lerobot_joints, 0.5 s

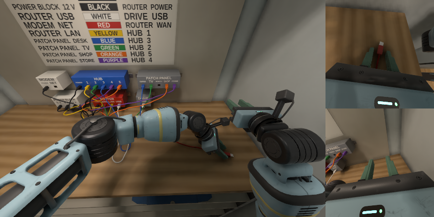R joints 41 10 -1 141 4 -79 9, 530 -270 212, 98 0 -20, 0 -100 -1, 34. L joints 102 -9 -95 64 113 -45 -46, 446 -255 21, -19 -70 -69, -97 25 2, 34. Torso joints 426. Base. Head 0 40. Camera 189 0 474, 76 0 -64, 0 -100 0
{"right_j1.pos": 41.5, "right_j2.pos": 10.0, "right_j3.pos": -0.5, "right_j4.pos": 141.0, "right_j5.pos": 4.3, "right_j6.pos": -79.2, "right_j7.pos": 8.7, "right_grip.pos": 31, "left_j1.pos": 101.9, "left_j2.pos": -8.5, "left_j3.pos": -95.4, "left_j4.pos": 64.2, "left_j5.pos": 112.7, "left_j6.pos": -44.6, "left_j7.pos": -46.1, "left_grip.pos": 31, "t1.pos": 425.8, "forward.pos": 0.0, "left.pos": 0.0, "turn_left.pos": 0.0, "pan.pos": 0.0, "tilt.pos": 40.1}

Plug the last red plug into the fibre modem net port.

{"right_j1.pos": 41.6, "right_j2.pos": 10.0, "right_j3.pos": -0.5, "right_j4.pos": 141.0, "right_j5.pos": 4.3, "right_j6.pos": -79.3, "right_j7.pos": 8.7, "right_grip.pos": 31, "left_j1.pos": 102.3, "left_j2.pos": -8.8, "left_j3.pos": -96.7, "left_j4.pos": 63.8, "left_j5.pos": 114.0, "left_j6.pos": -43.8, "left_j7.pos": -46.8, "left_grip.pos": 31, "t1.pos": 425.4, "forward.pos": 0.1, "left.pos": 0.0, "turn_left.pos": 0.0, "pan.pos": 0.0, "tilt.pos": 40.1}
